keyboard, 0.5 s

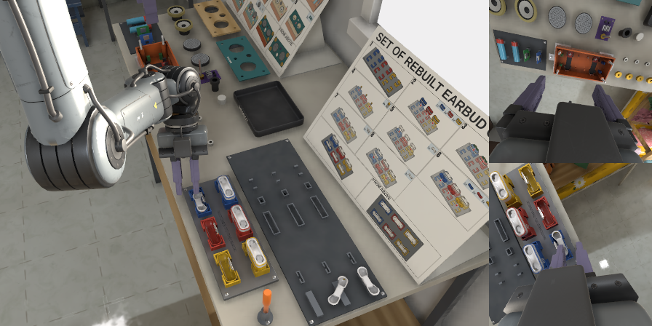R -117 742 585, 5 87 -48, -100 0 -10, 23. L -242 606 1040, 0 100 0, 36 0 -93, 94. Base. Camera 1552, 0 75 66, 100 0 0

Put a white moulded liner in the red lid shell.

R> d26 r12 s34 i17 q10 j3 z3
